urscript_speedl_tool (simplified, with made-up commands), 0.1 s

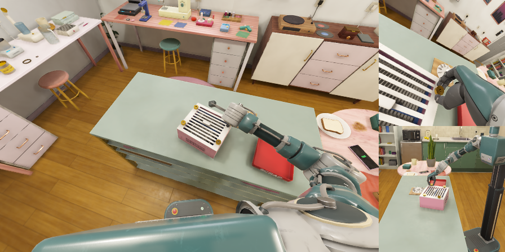R 211 596 390, -1 100 1, 60 0 80, 19, tips 15 27 124, 24 62 126, 6 60 125, -10 40 62, -21 39 56. Base. Head -5 58. Camera 729, 0 85 53, 100 0 0

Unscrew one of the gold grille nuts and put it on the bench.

speedl(in_tool([0.009, -0.003, 0.001, -0.02, 0.01, -2.07]), a=5)
rq_move(244)
set_thumb([0.000, 0.000, 0.000])
set_index([0.000, 0.000, 0.000])
set_middle([0.000, 0.000, 0.000])
set_ring([0.001, -0.001, -0.016])
set_little([0.000, 0.000, 0.000])
set_base([0.000, 0.000, 0.00])
set_head([0.00, 0.00])
